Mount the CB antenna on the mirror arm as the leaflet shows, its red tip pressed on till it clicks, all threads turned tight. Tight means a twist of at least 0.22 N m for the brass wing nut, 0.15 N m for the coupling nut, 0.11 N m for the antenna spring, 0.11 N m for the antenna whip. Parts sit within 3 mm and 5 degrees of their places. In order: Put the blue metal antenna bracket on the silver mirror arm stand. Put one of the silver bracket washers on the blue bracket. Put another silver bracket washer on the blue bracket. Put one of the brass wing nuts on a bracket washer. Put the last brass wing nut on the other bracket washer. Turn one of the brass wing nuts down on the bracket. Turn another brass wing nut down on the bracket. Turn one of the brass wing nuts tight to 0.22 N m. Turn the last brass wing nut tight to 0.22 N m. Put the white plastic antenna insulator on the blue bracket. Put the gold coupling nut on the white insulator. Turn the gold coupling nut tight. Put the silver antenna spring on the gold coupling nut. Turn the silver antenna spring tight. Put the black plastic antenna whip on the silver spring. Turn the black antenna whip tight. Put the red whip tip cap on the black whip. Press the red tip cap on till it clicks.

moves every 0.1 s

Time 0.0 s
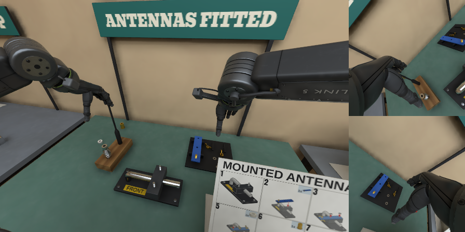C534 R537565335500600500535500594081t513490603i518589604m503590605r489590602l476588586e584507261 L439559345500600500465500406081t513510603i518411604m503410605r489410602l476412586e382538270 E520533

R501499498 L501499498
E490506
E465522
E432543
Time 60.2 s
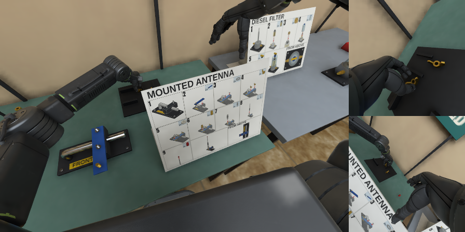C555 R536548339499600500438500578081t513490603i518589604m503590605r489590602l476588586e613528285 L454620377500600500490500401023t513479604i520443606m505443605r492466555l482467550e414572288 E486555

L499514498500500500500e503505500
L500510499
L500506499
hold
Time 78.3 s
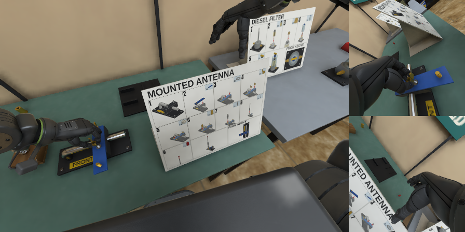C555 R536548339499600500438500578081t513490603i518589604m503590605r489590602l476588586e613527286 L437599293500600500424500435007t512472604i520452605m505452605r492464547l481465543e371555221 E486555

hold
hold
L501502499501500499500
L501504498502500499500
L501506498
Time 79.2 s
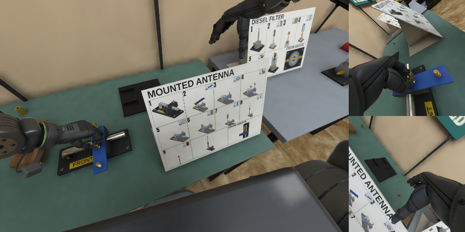C555 R536548339499600500438500578081t513490603i518589604m503590605r489590602l476588586e613527286 L437602293501600502424502435007t512472604i520452605m505452605r492464547l481465543e371555220 E486555

L501506499
hold
hold
hold
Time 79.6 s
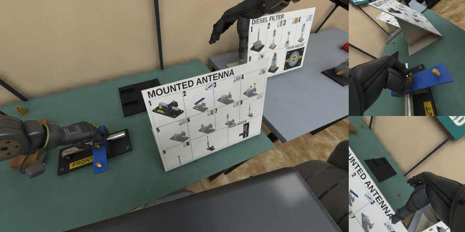C555 R536548339499600500438500578081t513490603i518589604m503590605r489590602l476588586e613527286 L437603293501600502424502435007t511472604i519452605m505452605r492464547l481465543e371555221 E486555

L500501499500513500500
L500501499500526500500
L500501499500536500500
L500501499500540500500
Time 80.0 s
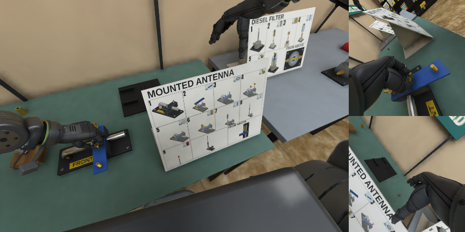C555 R536548339499600500438500578081t513490603i518589604m503590605r489590602l476588586e613527286 L437603293501600502412502452007t512472604i519452605m505453605r492464547l481465543e371556223 E486555

L500500499500541500500
L500500499500540500500e503506531
L500500499500529500500
hold
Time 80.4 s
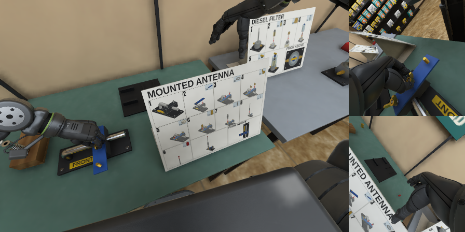C555 R536548339499600500438500578081t513490603i518589604m503590605r489590602l476588586e613527286 L437603293502600502400502493007t512472604i519452605m505453605r492464547l481465543e372559232 E486555

hold
L500500499500502500500
hold
hold
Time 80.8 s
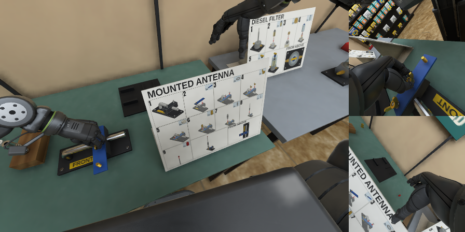C555 R536548339499600500438500578081t513490603i518589604m503590605r489590602l476588586e613527286 L437603293502600501400502498007t512472604i519452605m505453605r492464547l481465543e372559233 E486555

hold
Lt500492498i500504499m500503499
Lt499500500i500501500m500501500
Lt500501500i500499500m500499500
Lt500501500i499498500m500498500
Lt500502500i499498500m500497500
Lt500502500i500497500m500497500
L500500499t500508500i500490500m500489500r500500502l501502502
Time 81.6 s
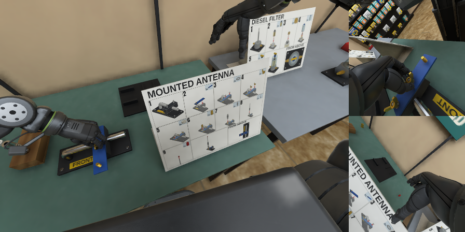C555 R536548339499600500438500578081t513490603i518589604m503590605r489590602l476588586e613527286 L437604293502600501400502498014t512476604i519449606m505449605r492464547l481465543e372559233 E486555

Lt501507500r500501503l500501502
Lt501505500r500502506l500502505
Lm501497500l500501503
Lr500500503
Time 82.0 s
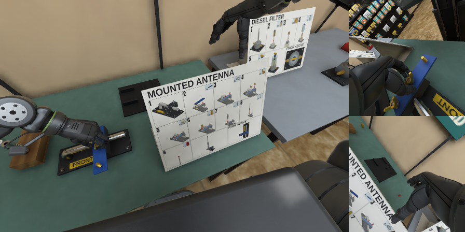C555 R536548339499600500438500578081t513490603i518589604m503590605r489590602l476588586e613527286 L437604293502600501400502498029t513482604i519440606m505440605r492466553l482467547e372559233 E486555

Li501500500r500500502l501500501
Lr500500502l501500501
hold
Ll500500501
Lr500500501l500500502
L500492499
L500478499
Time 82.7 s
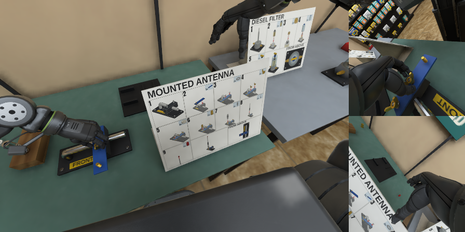C555 R536548339499600500438500578081t513490603i518589604m503590605r489590602l476588586e613527286 L437603293502600501400502498029t513482605i520440606m506440605r492466555l482467550e372559233 E486555

L500472499
hold
hold
L500497499
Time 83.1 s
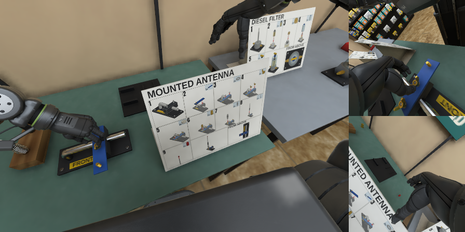C555 R536548339499600500438500578081t513490603i518589604m503590605r489590602l476588586e613527286 L437596293502600501400502498030t513482605i520440606m506440605r492466556l482467550e372557233 E486555

hold
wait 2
R500497499e500497501 L501497499e500498501
R500492499e500492501 L501492499e500493501
R500485499e500485500 L500485499e500486501
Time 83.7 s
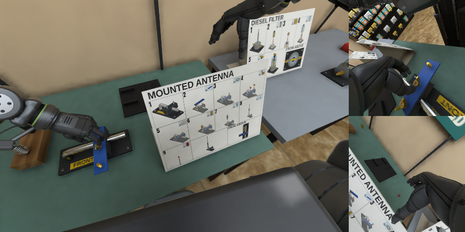C555 R536548339499600500438500578081t513490603i518589604m503590605r489590602l476588586e613528286 L437596293502600501400502498030t513482605i520440606m506440605r492466556l482467550e372558233 E486555

R500478499e499479500 L500478499e500480501
R501471498e499475501 L500472498e500477501
R501469498e499472501 L500469498e500473501
R500468499e499470501 L500469499e500472501
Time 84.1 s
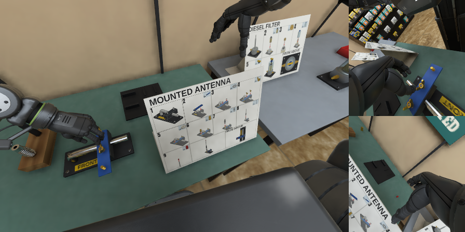C555 R536547339499600500438500578081t513490603i518589604m503590605r489590602l476588586e613528286 L437595292502600501400502499030t513482605i520440606m506440605r492466556l482467550e372558233 E486555

R500469499e499470501 L500469499e500471502
R500470499e499471501 L501470499e500472502
R500472499e500472501 L501472499e500473501
R500471499e500471501 L500471499e500472501
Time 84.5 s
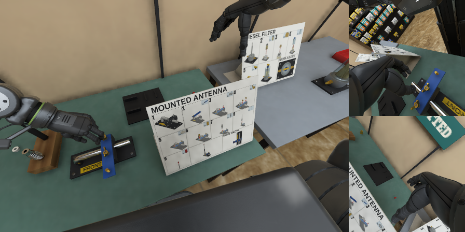C555 R536546339499600500438500578081t513490603i518589604m503590605r489590602l476588586e613528286 L437595292502600501400502498030t513482605i520440606m506440605r492466556l482467550e372558233 E486555

R500471499e500471500 L500471499e500471501
R500472498e500472500 L500472499e500472501
R500472498e500473500 L500472499e500473501
R500473499e500474501 L500473499e500474501
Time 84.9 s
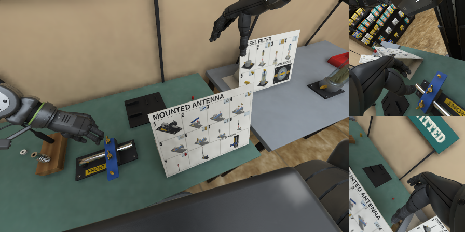C555 R536546339499600500438500578081t513490603i518589604m503590605r489590602l476588586e613528286 L437594292502600501400502498029t513482605i520440606m506440605r492466556l482467550e372558233 E486555

R501473499e500473501 L500473499e500474501
R501472499e500472501 L500472499e500472501
R501470499e500470500 L501470499e500471501
R500470498e499470500 L501471499e500471501
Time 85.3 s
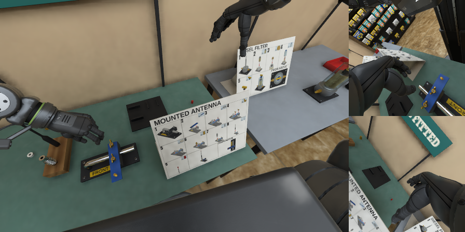C555 R536547339499600500438500578081t513490603i518589604m503590605r489590602l476588586e613528286 L437595293502600501400502498029t513482605i520440606m506440605r492466556l482467550e372558233 E486555

R500473498e499472500 L501473498e500473501
R500475498e500474501 L500475498e500475501
R500476499e500474501 L500476499e500474501
R500478499e501475501 L500478499e500474501
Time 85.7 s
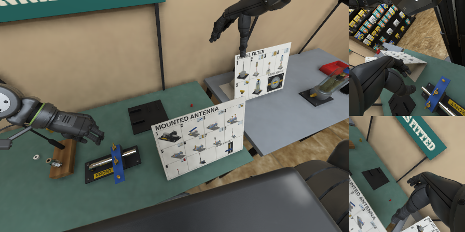C555 R536547339499600500438500578081t513490603i518589604m503590605r489590602l476588586e613528286 L437595292502600501400502498029t513482605i520440606m506440605r492466556l482467550e372558233 E486555

R500484499e501480500 L500484499e500480501
R500490499 L500490499
hold
hold
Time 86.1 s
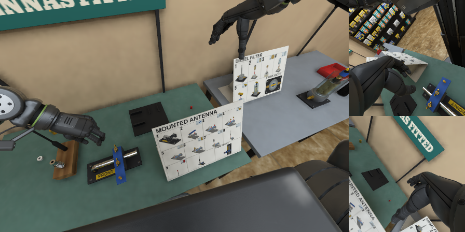C555 R536548339499600500437500578081t513490603i518589604m503590605r489590602l476588586e613527286 L437597293502600501400502498029t513482605i520440606m506440605r492466556l482467550e372557233 E486555

hold
R501499498
hold
hold
B500502501
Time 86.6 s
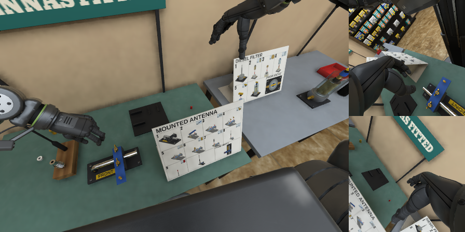C555 R536548339499600500437500578081t513490603i518589604m503590605r489590602l476588586e613527285 L437596293502600501400502498029t513482605i520440606m506440605r492466556l482467550e372557233 E486555

B502510503
B505522506
B507533509
B509543513
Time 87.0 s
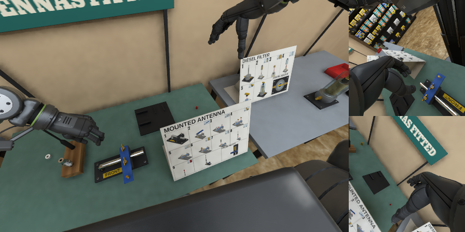C555 R535548339499600500437500578081t513490603i518589604m503590605r489590602l476588586e613527285 L436596293502600501400502498029t513482605i520440606m506440605r492466556l482467550e372557233 E486555

B511552516
B512558517
B512561518
B512560518
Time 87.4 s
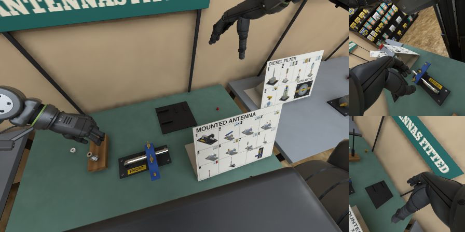C555 R536548339499600500438500578081t513490603i518589604m503590605r489590602l476588586e617527285 L437596292502600501400502498029t513482605i520440606m506440605r492466556l482467550e376557234 E486555

R502499498 B511558517
B510553515
B509545513
B508535511
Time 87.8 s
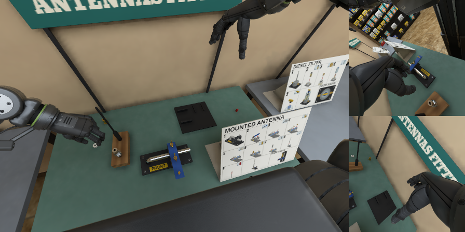C555 R536548339500600500438500578081t513490603i518589604m503590605r489590602l476588586e617527285 L438597292503600501400503498029t513482605i520440606m506440605r492466556l482467550e376557234 E486555

B505525508
B503513504
hold
hold
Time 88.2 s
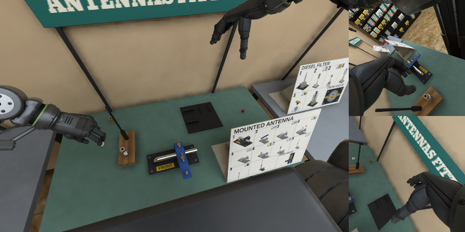C555 R537548339500600500438500578081t513490603i518589604m503590605r489590602l476588586e615528285 L438596292502600501400502499029t513482605i520440606m506440605r492466556l482467550e373557233 E486555

L503499499
hold
hold
hold
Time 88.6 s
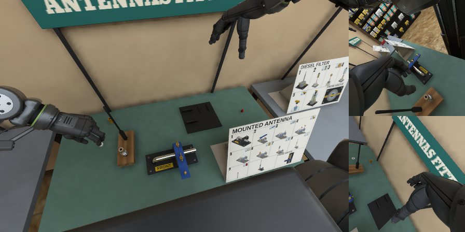C555 R536548339499600500438500578081t513490603i518589604m503590605r489590602l476588586e613527286 L437596293502600501400502498029t513482605i520440606m506440605r492466556l482467550e372557233 E486555

hold
hold
hold
Lt501499500i500499500
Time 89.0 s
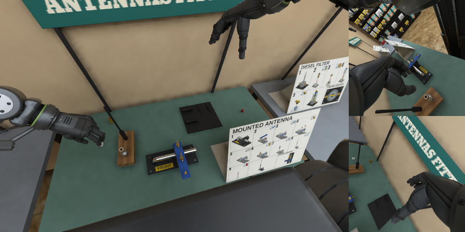C555 R536548339499600500438500578081t513490603i518589604m503590605r489590602l476588586e613527286 L437596292502600501400502498029t513482605i520440606m506440605r492466556l482467550e372557233 E486555

Lt517491500i500488500m500493502r500500502
Lt537475491i501469496m500472503r499498520l500502507
Lt543458478i502450484m499452496r496470543l496490528
Lt527448465i502454478m498444482r494426534l488458536
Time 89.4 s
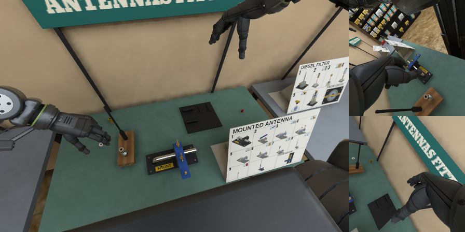C555 R536548339499600500438500578081t513490603i518589604m503590605r489590602l476588586e613527286 L437596292502600501400502498039t554454593i522401599m505404607r490456589l482466568e372557233 E486555

Lt504452463i501469479m498458478r495419510l482434518
Lt490468476r497441487l486443499
Lt496489490i499498499m500496497r499478486l493472490
Lt497501502i496511511m499511509r500494495l499493494
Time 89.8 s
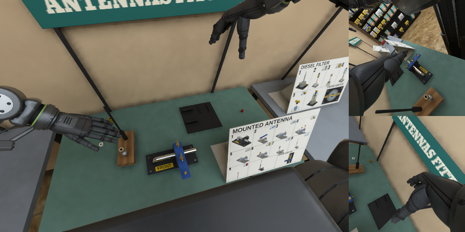C555 R536548339499600500438500578081t513490603i518589604m503590605r489590602l476588586e613527286 L437596292502600501400502498026t553416563i522381584m504374589r485383586l465404578e372557233 E486555

Lt496515510i492538524m499551518r501524513l501507504
Lt485525512i493564522m500581495r504566507l508539509
Lt475535505i496565511m502574466r506580476l514561489
Lt472533496i499541501m503542457r505558460l513554469
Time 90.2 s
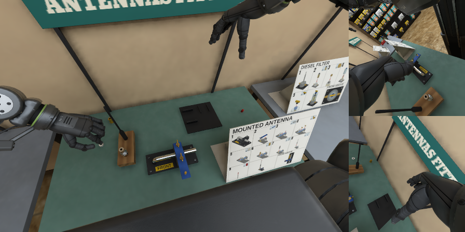C555 R536548339499600500438500578081t513490603i518589604m503590605r489590602l476588586e613527286 L437596292502600501400502498000t534443574i514446608m504459579r490458583l472455581e372557233 E486555

Lt480524493r503522462l511527467
Lt490512495i500505499m500501492l505505481
Lt496504498m500500498r500500494
L505502499t497503498i500503499r500500498l501500496
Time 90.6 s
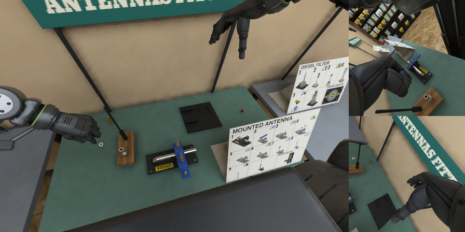C555 R536548339499600500438500578081t513490603i518589604m503590605r489590602l476588586e613527286 L437596292502600501400502498000t520461569i514456606m505463563r492466556l481468553e372557233 E486555

L520510500500499499500t498502499i500503499l500499497
L536520502500498499500i500504499r500500499
L548526503500496498500
L554529503500496497500
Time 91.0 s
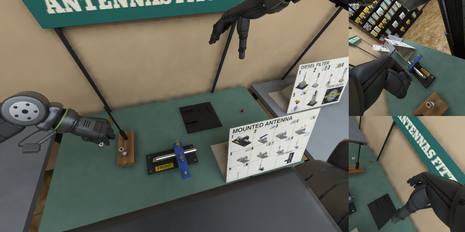C555 R536548339499600500438500578081t513490603i518589604m503590605r489590602l476588586e613527286 L448603294503600501400503496000t518463568i514460605m505463563r492466556l481467550e374561239 E486555

L557530503500495497500
L558531503501495496500
L558531503501495496500e521525539
L558531503501495496500
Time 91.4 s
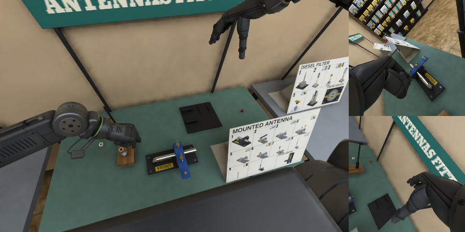C555 R536548339499600500438500578081t513490603i518589604m503590605r489590602l476588586e613527285 L467613295506600501401506490000t518463567i514460605m505463563r492466555l481467550e379569251 E486555

L558531503501495496500
L558531502501495496500
L557532502501495496500
L557533502501494496500
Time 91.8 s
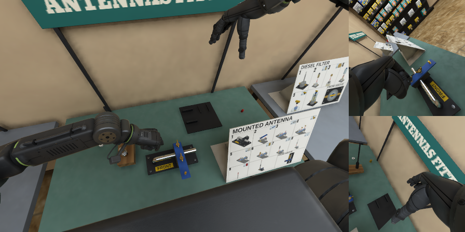C555 R536548339499600500438500578081t513490603i518589604m503590605r489590602l476588586e613527285 L485623296510599501402510485000t518463567i514460605m505463563r492466555l481467550e389579263 E486555

L556534502501494496500
L555535503501495497500
L553537502501495497500
L549539502501496497500
